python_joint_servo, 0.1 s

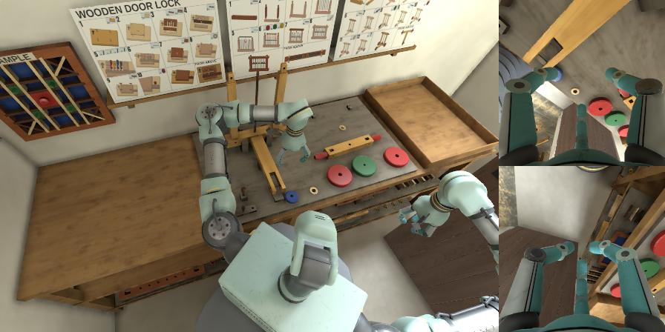R joints 97 45 -80 106 144 -128 64, 475 -231 987, 1 0 -100, 72 70 1, 28, tips 0 -22 147, 19 11 146, -19 11 146. L joints 102 49 -88 109 -119 117 68, 471 241 982, 4 -3 -100, 69 72 1, 81, tips 0 48 147, 42 -24 147, -42 -25 147. Torso joints 296. Base. Camera -107 29 1780, 46 32 -83, 59 -80 2
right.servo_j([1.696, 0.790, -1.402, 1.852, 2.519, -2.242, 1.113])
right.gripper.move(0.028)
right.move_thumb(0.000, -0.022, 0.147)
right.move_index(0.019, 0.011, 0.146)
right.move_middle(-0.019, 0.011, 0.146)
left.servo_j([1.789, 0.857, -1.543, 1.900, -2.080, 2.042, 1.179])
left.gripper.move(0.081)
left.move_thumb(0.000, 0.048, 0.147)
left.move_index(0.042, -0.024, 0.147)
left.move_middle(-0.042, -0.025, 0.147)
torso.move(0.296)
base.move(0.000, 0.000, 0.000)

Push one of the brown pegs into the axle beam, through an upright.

right.servo_j([1.696, 0.790, -1.402, 1.854, 2.518, -2.241, 1.114])
right.move_thumb(0.000, -0.022, 0.146)
left.servo_j([1.708, 1.091, -1.451, 2.033, -2.085, 1.889, 1.245])
left.gripper.move(0.062)
left.move_thumb(0.000, 0.039, 0.147)
left.move_index(0.032, -0.018, 0.147)
left.move_middle(-0.032, -0.019, 0.147)
base.move(0.000, 0.000, -0.001)
